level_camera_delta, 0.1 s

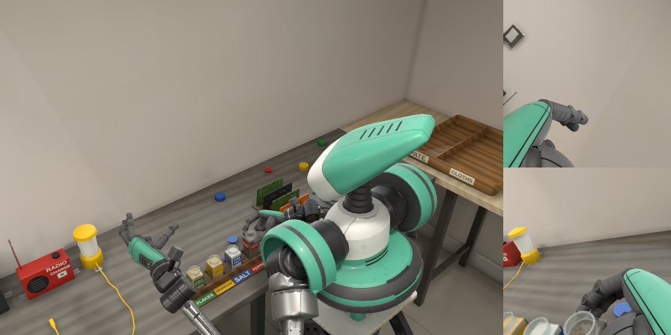R -7 1025 1114, -66 54 -52, -66 -8 75, 35, tips 18 19 124, 23 67 125, 5 71 126, -10 43 56, -22 42 50. L -256 739 852, 5 -2 100, 98 18 -4, 96, tips 15 12 123, 23 -106 124, 6 -106 125, -10 -40 66, -21 -39 60. Base. Camera 1130, 0 56 83, 100 0 0

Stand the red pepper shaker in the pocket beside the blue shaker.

R501505500500500501485t500529492i499488497m500484494r500499500l500500500 L500500500t500500500i499500500m500500500r500500500l500500500 B500500500
